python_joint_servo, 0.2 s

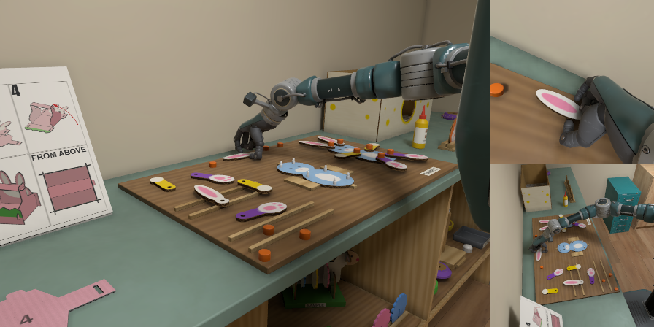R joints 77 41 -89 52 -103 39 -151, 756 -300 9, 6 16 -98, 99 -16 4, 25, tips 17 19 106, 17 75 107, 6 44 74, -10 40 66, -21 39 60. Torso joints 619. Base. Camera 19 417 312, 69 -66 -30, -69 -72 1
arm.servo_j([1.352, 0.710, -1.548, 0.915, -1.795, 0.686, -2.628])
arm.gripper.move(0.025)
arm.move_thumb(0.017, 0.019, 0.106)
arm.move_index(0.017, 0.075, 0.107)
arm.move_middle(0.006, 0.044, 0.074)
arm.move_ring(-0.010, 0.040, 0.066)
arm.move_little(-0.021, 0.039, 0.060)
torso.move(0.619)
base.move(0.000, 0.000, 0.000)

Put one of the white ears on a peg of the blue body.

arm.servo_j([1.349, 0.709, -1.548, 0.911, -1.795, 0.683, -2.629])
arm.move_index(0.016, 0.074, 0.107)
